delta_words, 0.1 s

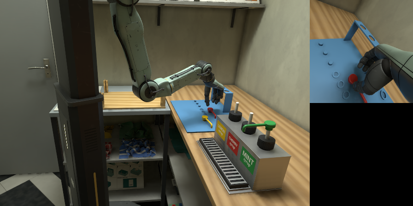R 351 457 1192, 4 100 3, 79 -5 61, 43, tips 20 25 149, 31 87 150, 8 88 150, -13 48 80. Base. Camera 533, 1 37 93, 100 -3 0

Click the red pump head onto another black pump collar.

R left 2 down 18 away 1 tipaway 0t500500500r500500499 B500500500
